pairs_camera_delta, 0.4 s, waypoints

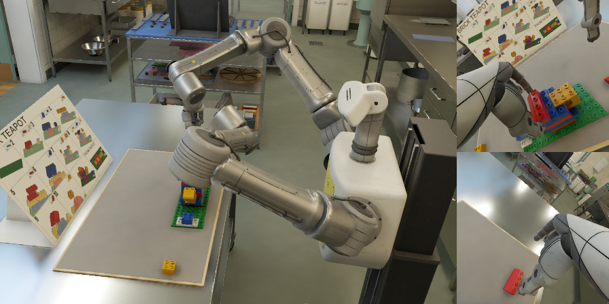R -130 -64 1495, -3 87 50, 5 -50 87, 62, tips 10 -3 134, 16 105 136, 6 47 80, -10 43 71. L -113 76 1338, -3 86 51, 100 6 -4, 42, tips 12 -10 133, 16 -88 135, 7 -48 68, -11 -46 60. Base. Camera 1702, 3 -87 -50

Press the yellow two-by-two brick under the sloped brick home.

R: position x=+30 y=+59 z=+19 rotation rx=-0.1 ry=+3.0 rz=+2.4 thumb thumb_x=+0 thumb_y=+0 thumb_z=+0 index index_x=+0 index_y=+0 index_z=+0 middle middle_x=+0 middle_y=+0 middle_z=+0 ring ring_x=+0 ring_y=+0 ring_z=+0 | L: position x=-1 y=-19 z=-35 rotation rx=-0.3 ry=+8.5 rz=+5.3 grip=+6 thumb thumb_x=-1 thumb_y=+4 thumb_z=+0 index index_x=+0 index_y=-7 index_z=+0 middle middle_x=+0 middle_y=+2 middle_z=+8 ring ring_x=+0 ring_y=+3 ring_z=+7 | base forward=+0 left=+0 turn_left=+0.0
